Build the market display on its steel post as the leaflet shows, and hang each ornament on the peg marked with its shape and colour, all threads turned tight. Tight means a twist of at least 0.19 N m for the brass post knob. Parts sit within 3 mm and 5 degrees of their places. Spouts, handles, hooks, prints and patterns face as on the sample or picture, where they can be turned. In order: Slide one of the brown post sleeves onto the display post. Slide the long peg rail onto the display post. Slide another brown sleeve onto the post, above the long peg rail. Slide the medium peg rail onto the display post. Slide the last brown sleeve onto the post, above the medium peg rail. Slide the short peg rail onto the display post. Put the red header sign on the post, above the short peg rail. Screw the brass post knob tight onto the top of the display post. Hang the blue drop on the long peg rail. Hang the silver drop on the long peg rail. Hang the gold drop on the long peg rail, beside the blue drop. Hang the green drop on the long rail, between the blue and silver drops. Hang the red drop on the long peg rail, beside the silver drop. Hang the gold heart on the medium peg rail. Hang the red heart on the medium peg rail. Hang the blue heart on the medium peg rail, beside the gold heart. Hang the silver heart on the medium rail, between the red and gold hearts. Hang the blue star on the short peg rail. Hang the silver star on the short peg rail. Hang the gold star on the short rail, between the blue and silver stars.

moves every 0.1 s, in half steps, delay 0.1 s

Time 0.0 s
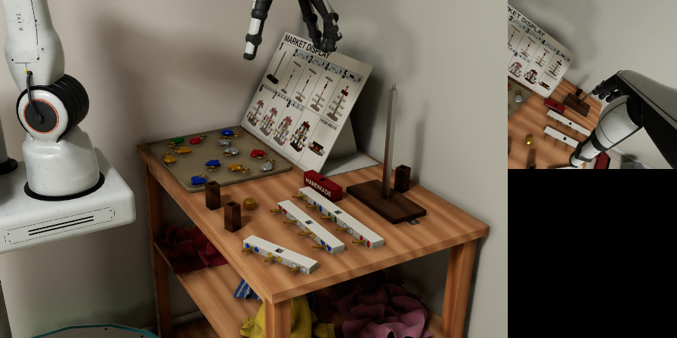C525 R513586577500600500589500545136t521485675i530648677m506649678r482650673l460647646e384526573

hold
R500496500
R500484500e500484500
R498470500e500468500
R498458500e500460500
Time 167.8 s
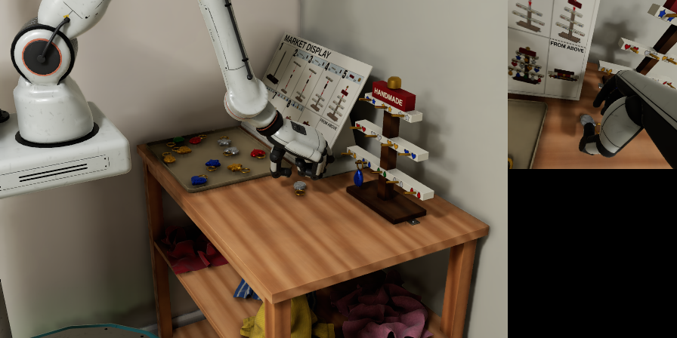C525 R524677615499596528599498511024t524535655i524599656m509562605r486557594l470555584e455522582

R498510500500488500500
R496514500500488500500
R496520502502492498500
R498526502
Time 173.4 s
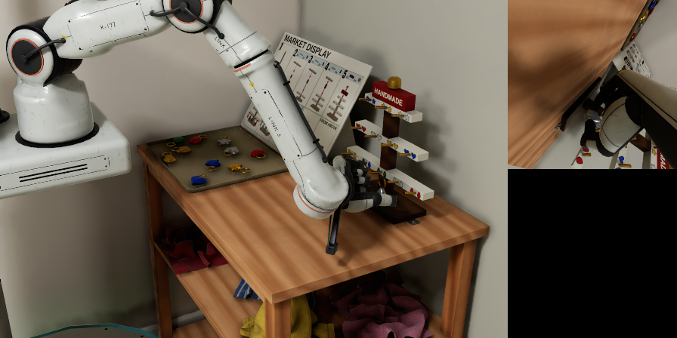C525 R568672576588527539455524586012t524542654i525587657m509564591r485560582l469558574e472556544

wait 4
R498496502
hold
hold
R496498502
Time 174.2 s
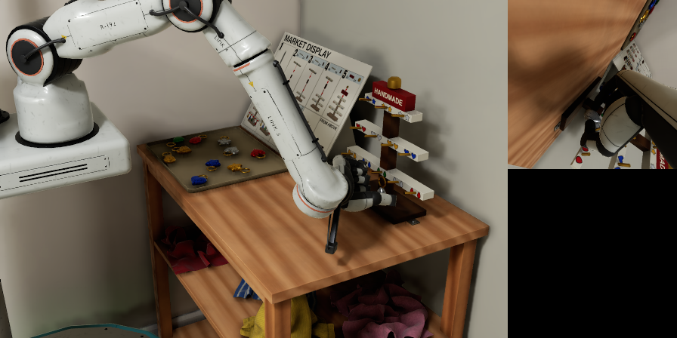C525 R568672576588527538455523586012t524542654i525587657m509564591r485560582l469558574e472556544

hold
R500498502500498502500
R502498500500494502500
R502500502502490502500
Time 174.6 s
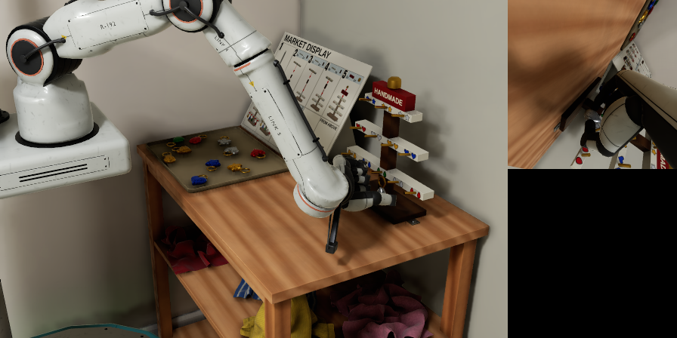C525 R568672576587528540453523585012t524542654i525587657m509564591r485560582l469558574e472556544

R504500502502490504500
R504500502501490506500
R506500503502492504500
R510502505502494502500
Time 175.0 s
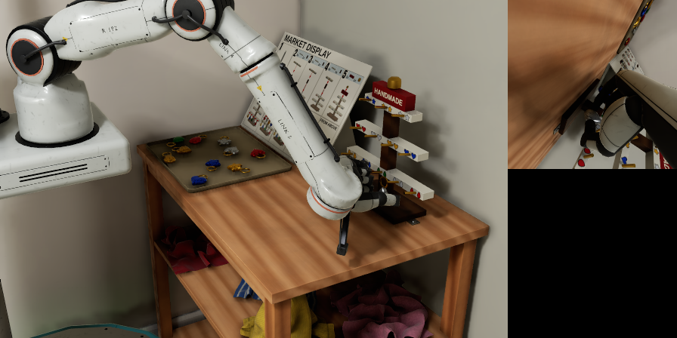C525 R569672577583530547446520582012t524542654i525587657m509564591r485560582l469558574e473561543

R517504512
R517508512
R509514509
R504512504
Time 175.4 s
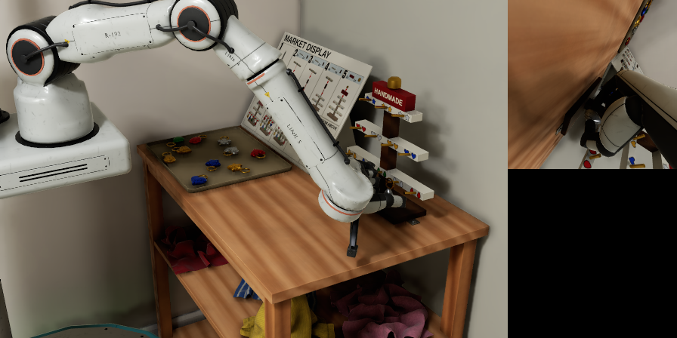C525 R572675579582531548445519581012t524542654i525587657m509564591r485560582l469558574e475565545

hold
hold
Rt502504500i501496498
hold
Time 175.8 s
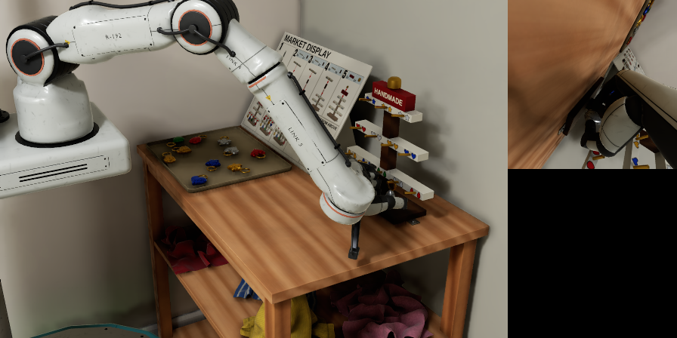C525 R573675579582531548445519581013t524541655i525587657m509564591r485560582l469558574e475566545

Rt501502500i500498499
Rt500500499i500500501
Rt500499499i500501500
Rt500499499i500502500
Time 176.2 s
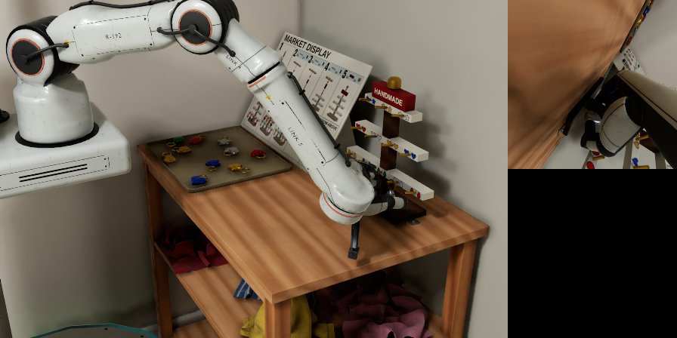C525 R573676579582531548445519581014t523540655i525587657m509564591r485560582l469558574e475566545

R498498500t500498500i500503500
Rt500496500i499506500m500499502r500499502l500499502
Rt499491501i498511500m500499507r500500504
R498498500t499492502i498511500m500498510r500501505l501498508
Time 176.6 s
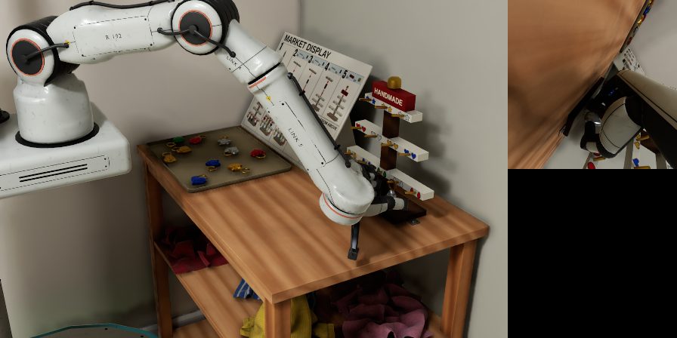C525 R573676579582531548445519581021t523536655i524594657m509563593r485559584l469557575e475566545

Rt500496500m500499510r500500505
Rm500500507r500500504l500500504
Rr500500503l500500503
Rm500500502r500500503
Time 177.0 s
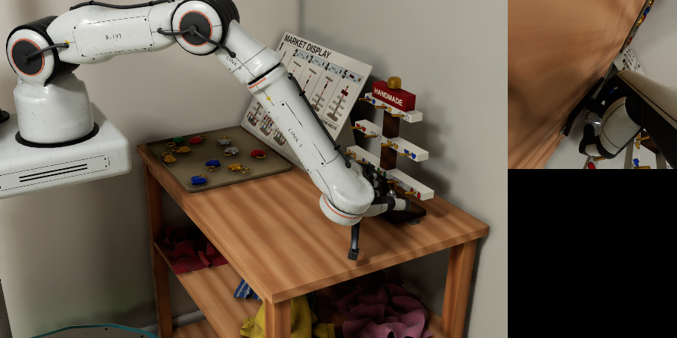C525 R573676579582531548445519581028t523532655i523601657m509562604r486560590l469556582e475566545

Ri500500499
Rm500500501r500499502l501499502
R492496497r500499501
R483496492r500499501
R471494491498500502500r500499501
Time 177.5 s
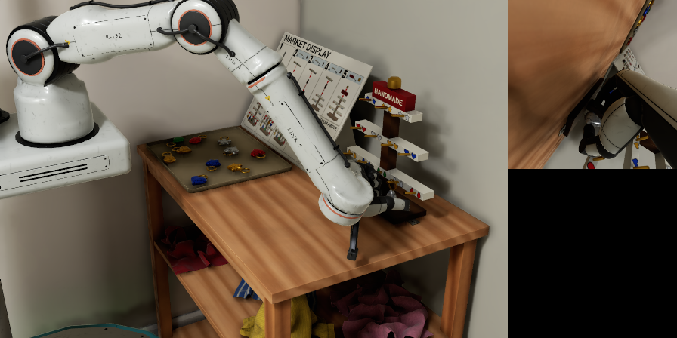C525 R572676579582531548445519581028t523532655i523601656m509562605r486559592l470555585e475566544

R462494497495500508500r500499501
R451494510493500515500r500499501
R433496530490498523500r500499501
R417494549488498527500
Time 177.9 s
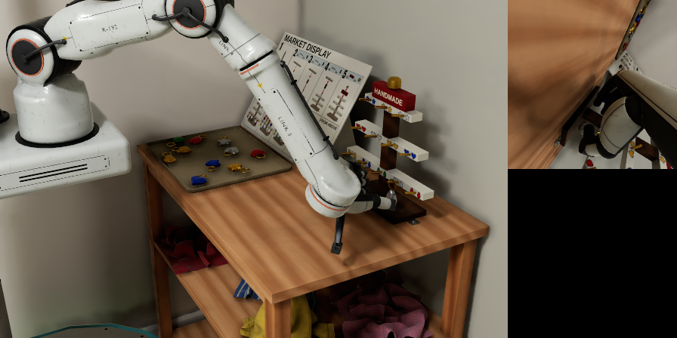C525 R560676580578541546443518580028t523532655i523601656m509562605r486558593l470555585e472555546

R404494564485498529500
R400494570485496529500
R397494575487496529500
R401494574488496527500
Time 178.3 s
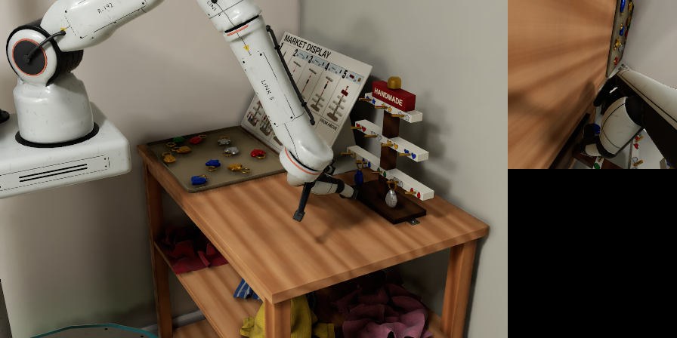C525 R539676595567561542439514578028t523532655i523601656m509562605r486557594l470555585e467539556

R399494576486496525500
R401490574486496525500
R399490576488496525500
R399490574488498525500
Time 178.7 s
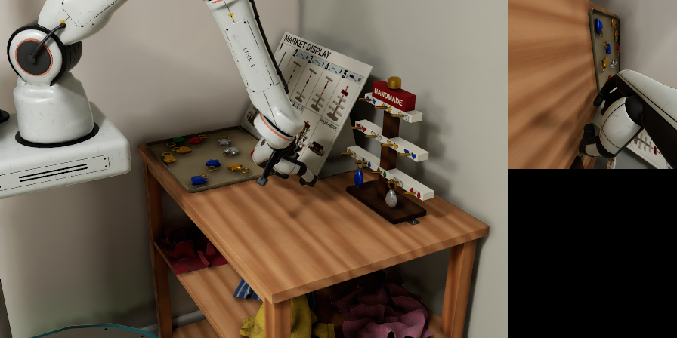C525 R519675609555575536436511576028t523532655i523601656m509562605r486557594l470555585e462529565

R399488574486498523500
R399486576484496523500
R399486574484498521500
R399484572486500521500
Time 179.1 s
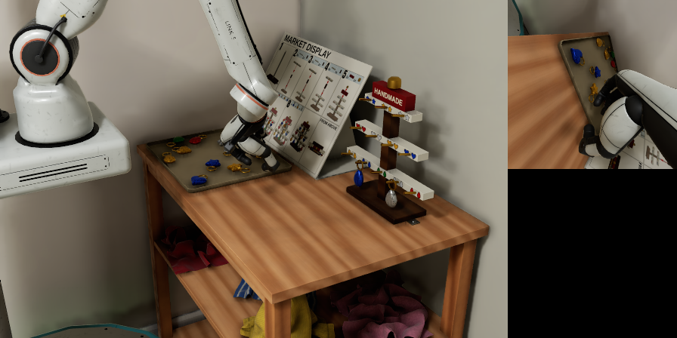C525 R496674625542587527433509574028t523532655i523601656m509562605r486557594l470555585e453520579

R397482571486500521500
R400482570484500519500
R396482571482500521500
R398482567482502521500
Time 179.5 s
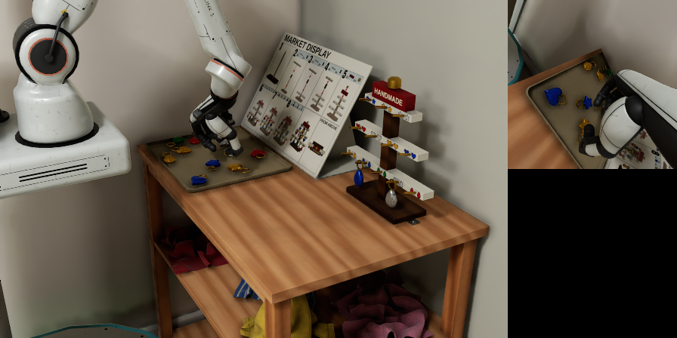C525 R473671640529595514433510573028t523532655i523601656m509562605r486557594l470555585e441512591

R396480567480504520500
R404484562482504519500
R415488553483504517500
R436496539487504515500
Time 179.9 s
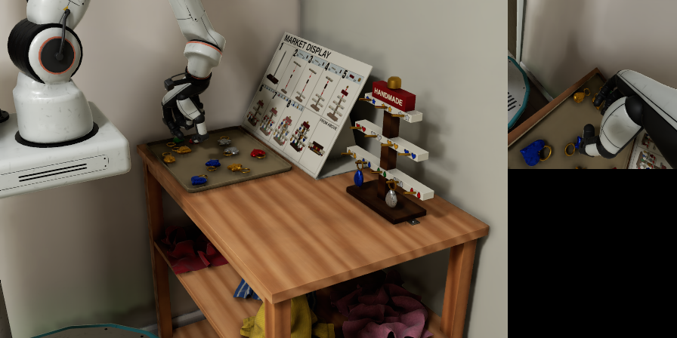C525 R451668653516599497434513574028t523532655i523601656m509562605r486557594l470555585e429509601

R462504523491502511500
R481508510495502508500
hold
R500500500502500502500
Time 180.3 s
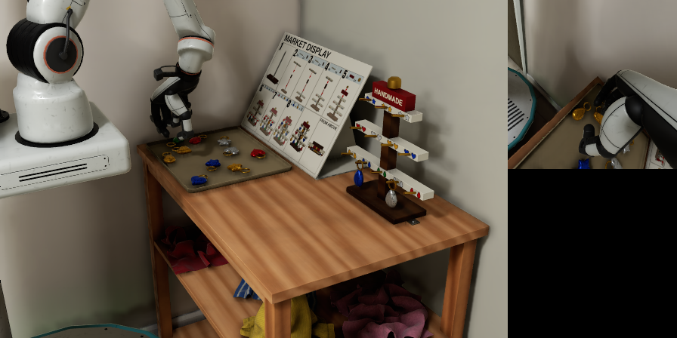C525 R442669657510599489434515574028t523532655i523601656m509562605r486557594l470555585e427510607

hold
hold
hold
hold
R502500496
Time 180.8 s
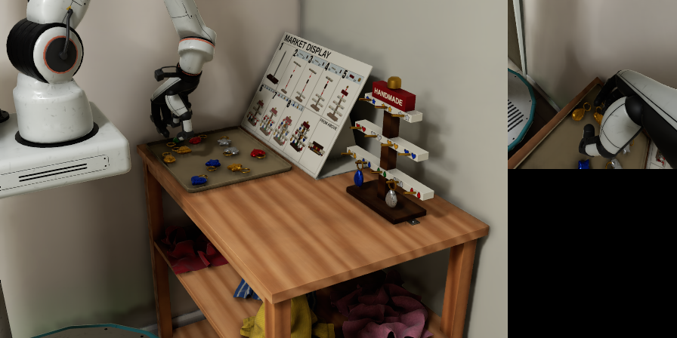C525 R442669657509599490434514574028t523532655i523601656m509562605r486557594l470555585e427510607

R503500494
hold
hold
hold
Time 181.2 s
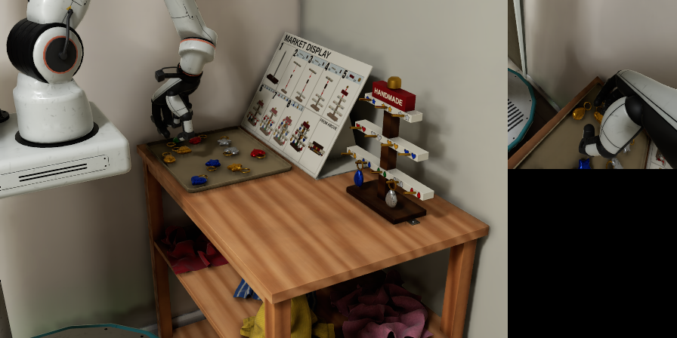C525 R443669657509599490434514574028t523532655i523601656m509562605r486557594l470555585e427510607

Rt498496507i498504508
Rt496493515i498510518
Rt498490519i498512520
Rt501491515
hold
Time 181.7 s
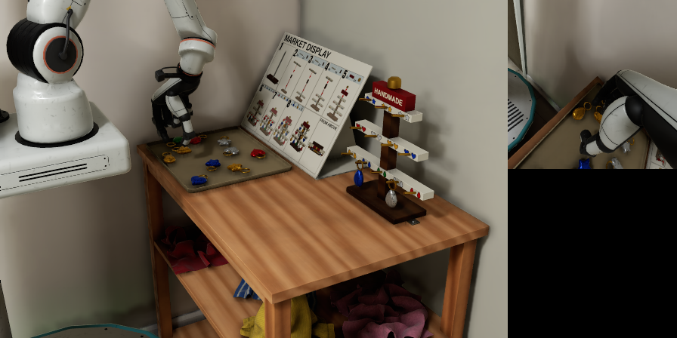C525 R443669657509599490434514574046t521521674i521615677m509562605r486557594l470555585e427510607

Rt501498502
Rt502500500
Rt501499500
Rt499499500
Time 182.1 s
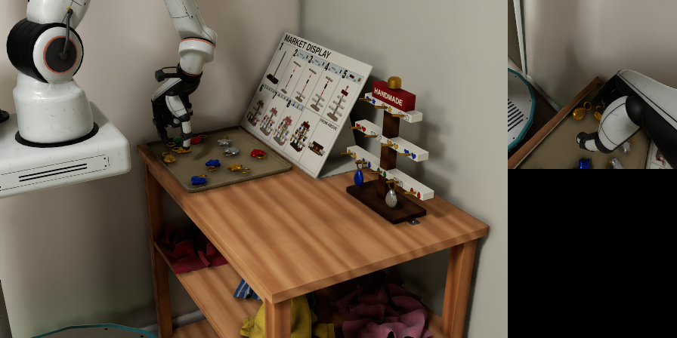C525 R443669657509599490434514574047t523520677i521614678m509562605r486557594l470555585e427510607

hold
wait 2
R500504498
R502514498
R502522496
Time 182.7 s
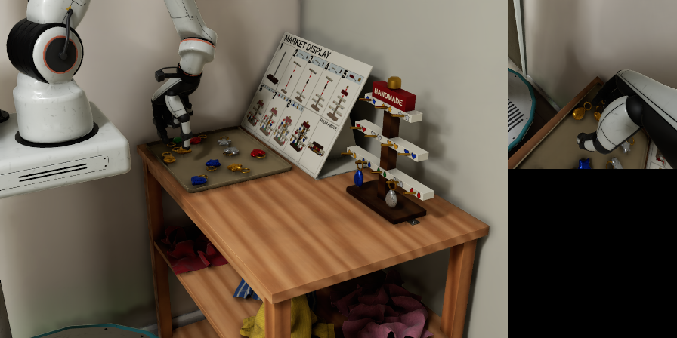C525 R443670657509599490434514574048t522519677i521614678m509562605r486557594l470555585e428511608

R500524496500498500500
R500524496
R500522498
R500516498
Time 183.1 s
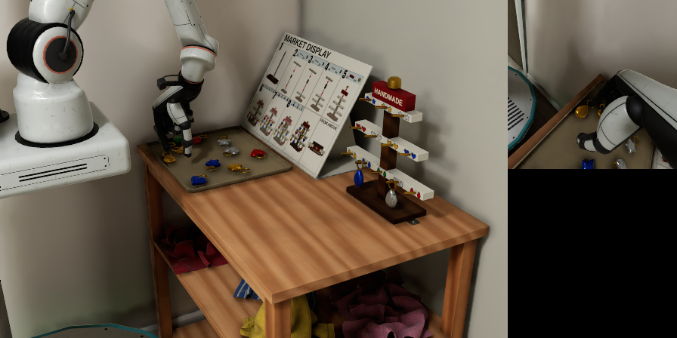C525 R443675657509599489433514573048t522519677i521614678m509562605r486557594l470555585e432515611

hold
R508498497
R522496496
R536498497
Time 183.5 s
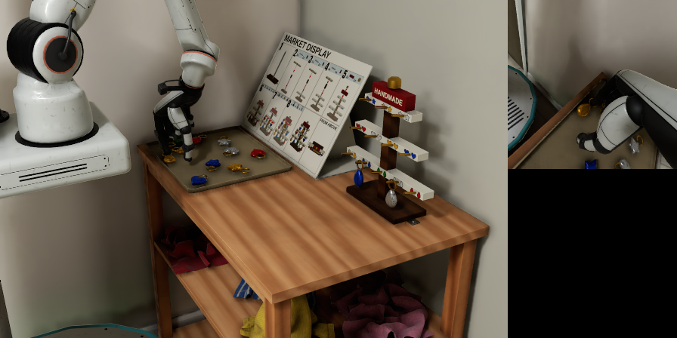C525 R445677656509599490433514573048t522519677i521614678m509562605r486557594l470555585e433516611

R545500496
R543500496
R539498495
R526498496
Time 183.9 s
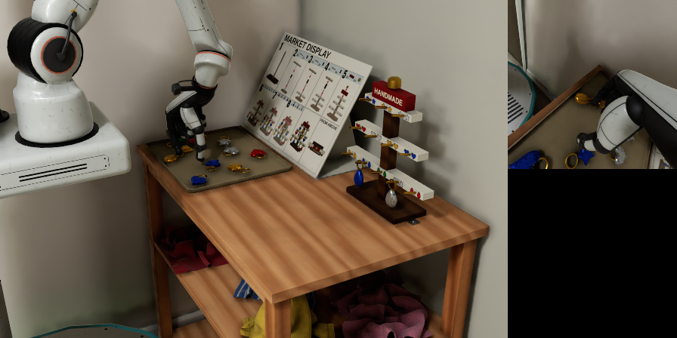C525 R454677656509599490433514573048t521519677i521614678m509562605r486557594l470555585e438518610

R510498497
hold
hold
hold
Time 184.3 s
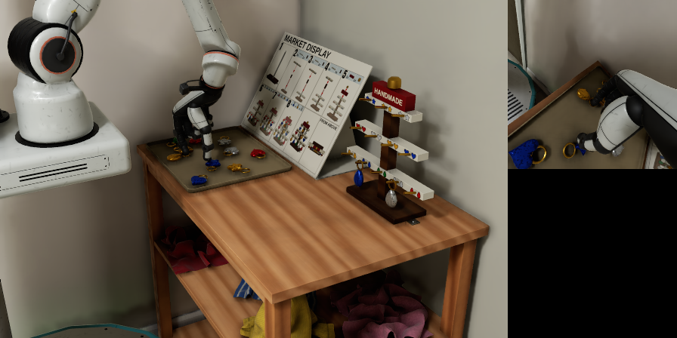C525 R456677656509599490433514573048t521519677i521614678m509562605r486557594l470555585e438518610

hold
R494490496500504504500t500501499i500496495
R488482495501508510500t500506492i501490485
R472482496503510516500t501511483i502488480
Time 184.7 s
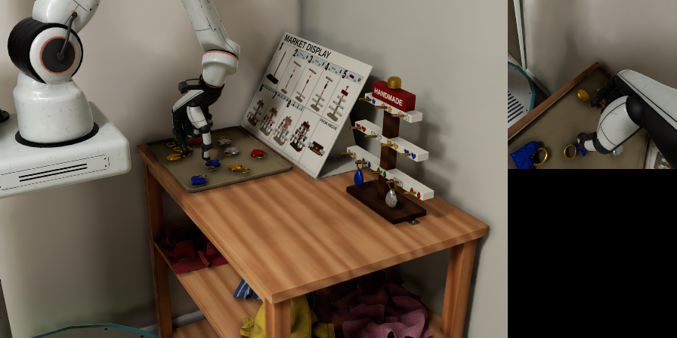C525 R455675656506599490435512575043t522521675i521608672m509562605r486557594l470555585e438517609

R458488498502512520500t501509483i503490484
R449496508504512520500t500502492i501497493
R448506516505510516500t501504493i501498498
R459512515505508512500t501505495i500499500
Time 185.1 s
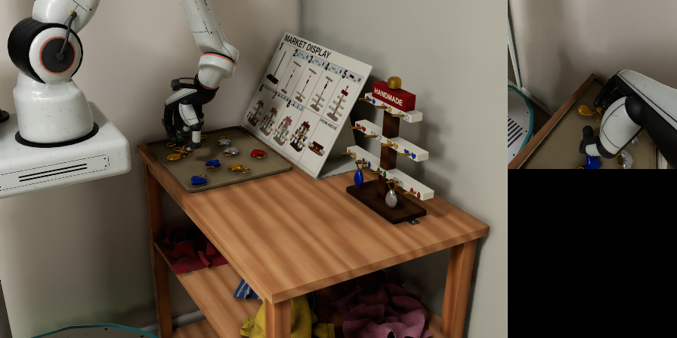C525 R444674658491599492441501581030t522530660i523600657m509562605r486557594l470555585e438518610

R475514512503506508500t501504496
R490508505t501502498
hold
hold
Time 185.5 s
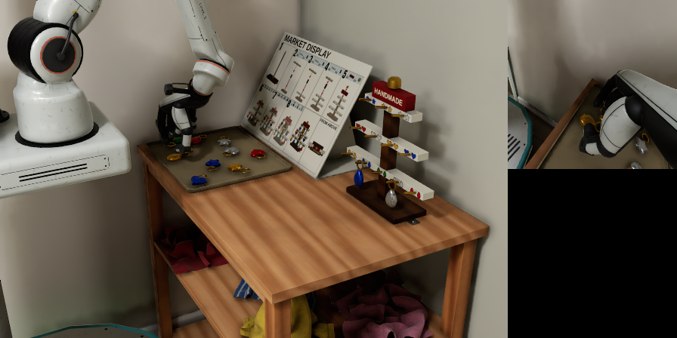C525 R440676660487599493443498582024t524534655i524598657m509562605r486557594l470555585e439520612

hold
R502510498502498500500
R502522498500496500500
R502526498
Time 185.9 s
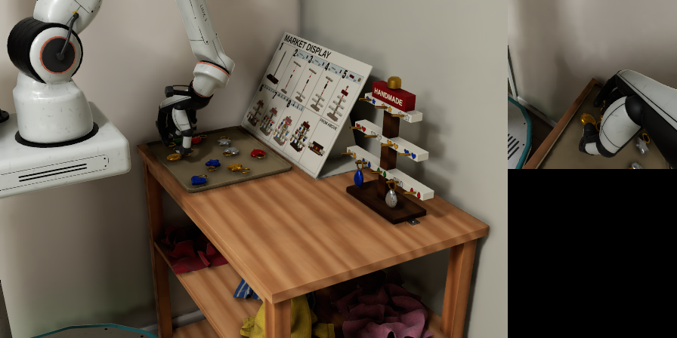C525 R441679659487599493442498581024t524534654i524598657m509562605r486557594l470555585e441522613

R500526498
R498526496
R498522496
R500510498
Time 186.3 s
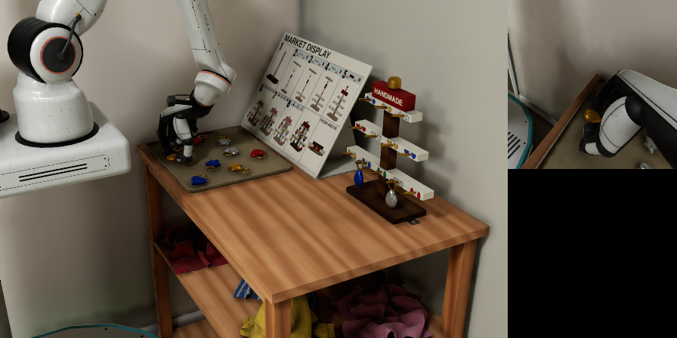C525 R441685659487599493442498581024t524534654i524598657m509562605r486557594l470555585e444526615

hold
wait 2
Rt500503500i500497500
Rt500505500i500495500
Rt500505500
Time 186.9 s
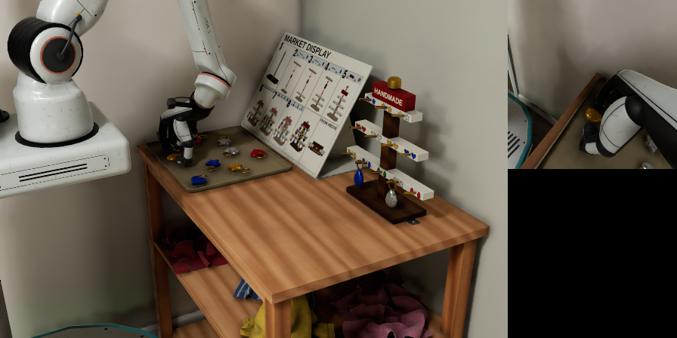C525 R441685659487599493442498581021t524537654i524596657m509562605r486557594l470555585e444526616

Rt500504500i501495500
Ri501495500
Rt500502500i501495500
Rt500502500i500495500
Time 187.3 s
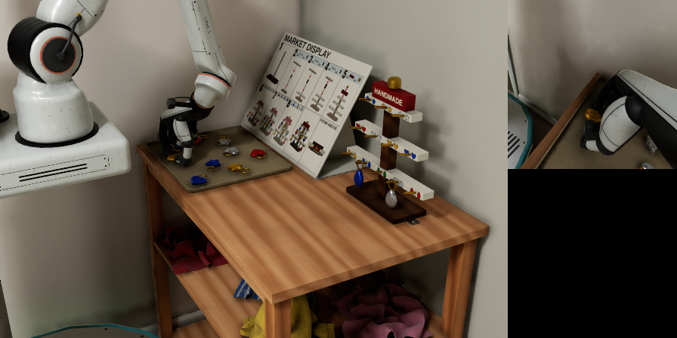C525 R441685659487599493442498581014t524541654i525591657m509562605r486557594l470555585e444526616

Rt500499500i500498500
Rt500500499i500498499m500500499r500500499l500501499
Rt500502499i500497498m500500495r500500496l501500496
Rl501501496
Rt501505499i501496499m500500495r500500496l501501496
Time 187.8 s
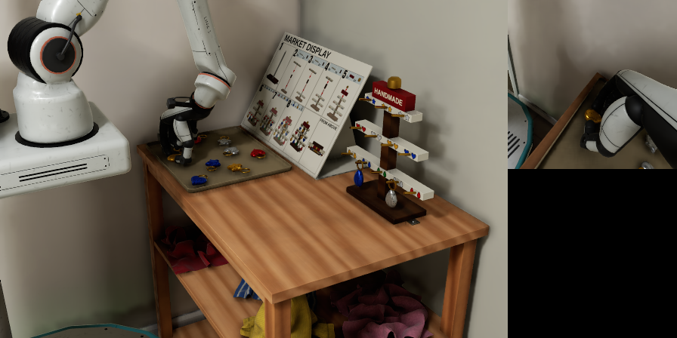C525 R441685659487599493442498581013t524540654i525588656m509562602r486557591l470555583e444526616

Rm500500496r500500496l501501496
Rm500500496r500500496
Rt500504499m500500496r500501496l501501497
R500496498502500500500m500500496r500501496l500501497
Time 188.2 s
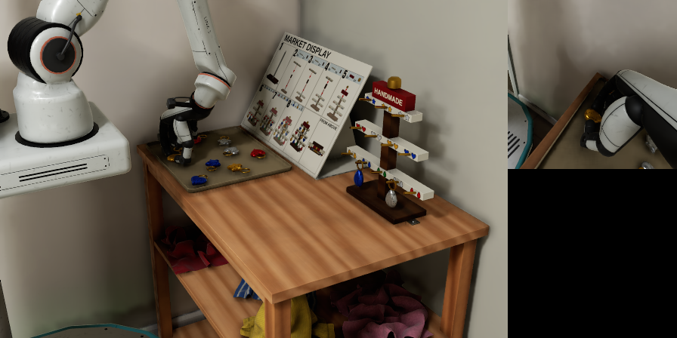C525 R441685659487599493442498581012t524541654i525588657m509562597r486557587l470556578e444526616

R503484494504500494500m500500496l500501497
R509472489507502489500m500501497r500501497
R530462476512504483500
R555458463516504477500m500501499r499502498l500501499
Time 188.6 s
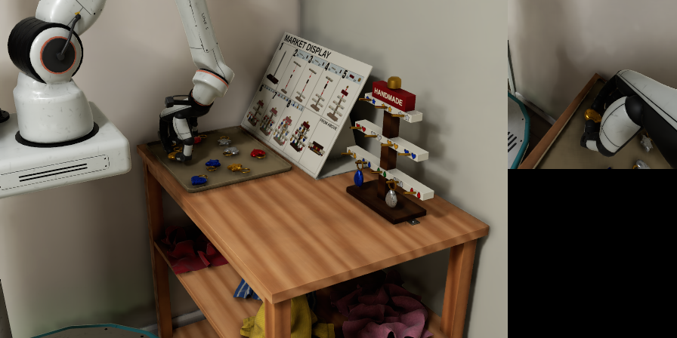C525 R443681658493600497442498582012t524541654i525588657m509562592r486559583l470558575e441521610

R577462450518506475500
R591470442516506473500
R600480438516506473500
R603484441514506473500
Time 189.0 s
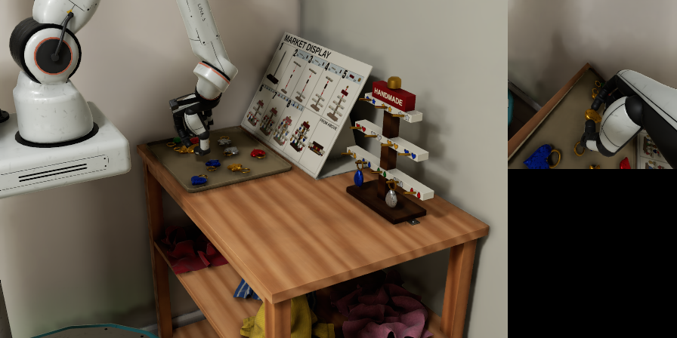C525 R462673648512599511445497584013t524541654i525588657m509563592r485560581l469559574e442515596

R606490439514506473500
R603494443514504473500
R605496443515504471500
R607496443513506471500
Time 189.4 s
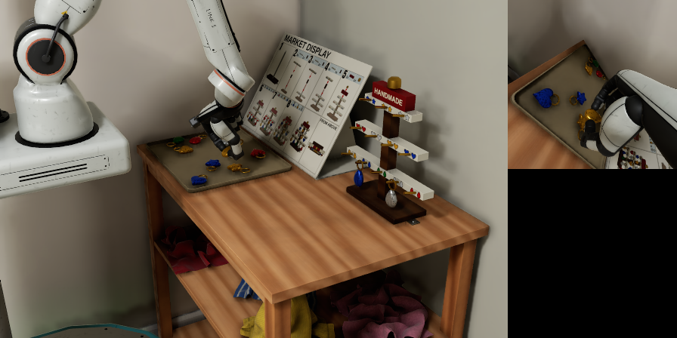C525 R483671637529593522448497585013t524541654i525588657m509563592r485560581l469559574e447516587

R605498445513506471500
R605500447515504469500
R605502451515504469500
R606504453515504467500
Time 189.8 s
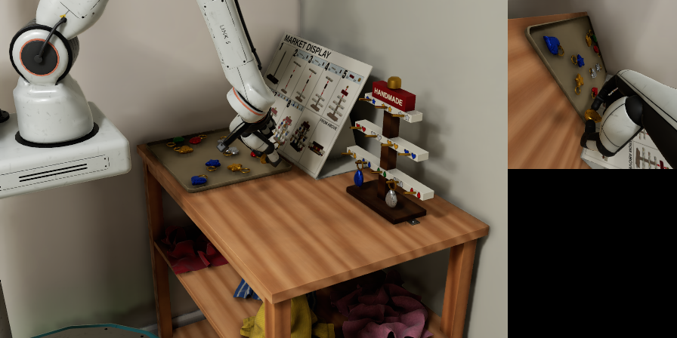C525 R507670626549582531450498587013t524541654i525588657m509563592r485560581l469559574e455521577

R604504455517504465500
R600506460517504463500
R587508471517504465500
R570510482515504469500
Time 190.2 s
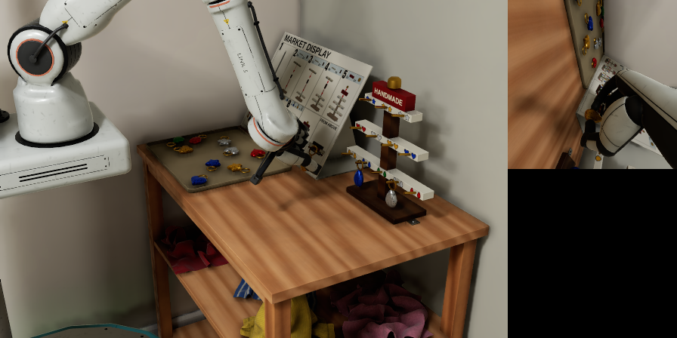C525 R535670616570560539452499588013t524541654i525588657m509563592r485560581l469559574e467536566

R547508494512504475500
R526506502510504483500
R510502505505502490500
hold
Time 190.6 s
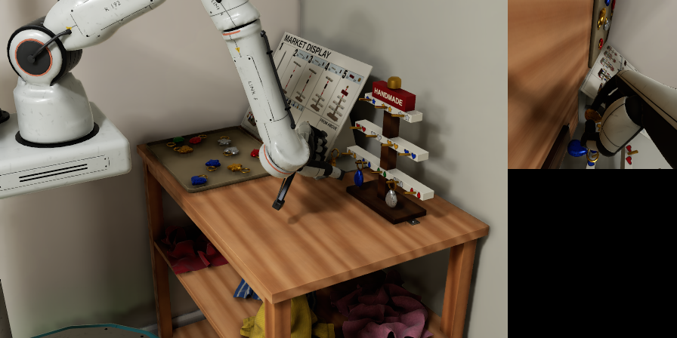C525 R545672614579545542454499589013t524541654i525588657m509563592r485560581l469559574e471544564

hold
hold
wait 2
R496498502
hold
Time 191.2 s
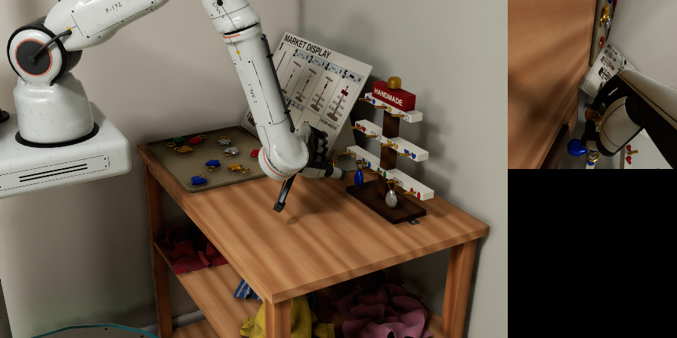C525 R545672615579544542454499589013t524541654i525588657m509563592r485560581l469559574e471544564

R496498502
hold
hold
R502498500504500502500
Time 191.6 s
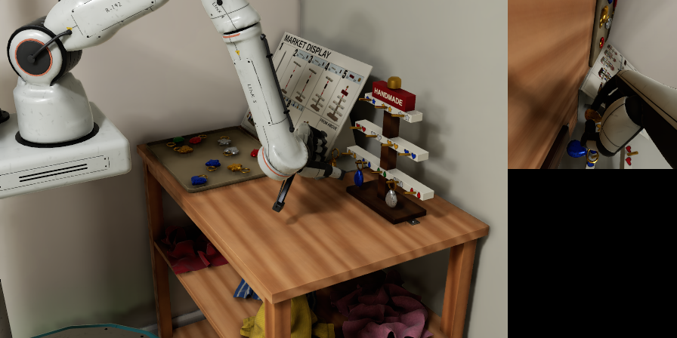C525 R544672615579544542454499589013t524541654i525588657m509563592r485560581l469559574e471544564

R508498503508500505500
R516502505508500505500
R519506508
R515510507502500502500
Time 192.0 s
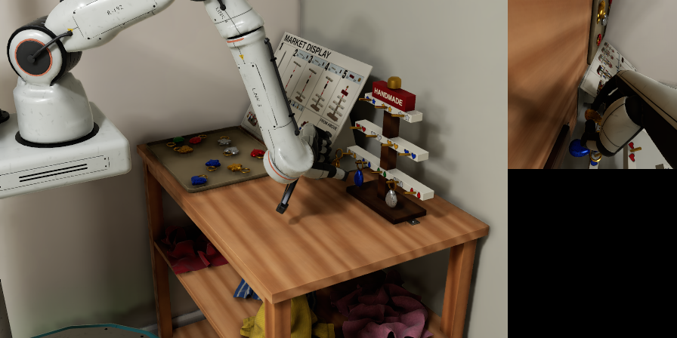C525 R548672616578545544454493589013t524541654i525588657m509563592r485560581l469559574e473547564

R509514507
R504510502
hold
hold
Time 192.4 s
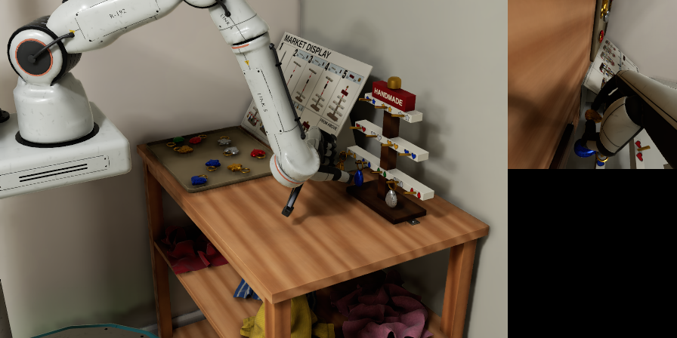C525 R549674617578545544454493589013t524542654i525588657m509563592r485560581l469559574e474549565

hold
Rt501503499i500497499
Rt501501500i500499500
Rt500499500i500501500
Rt500498500i500501500
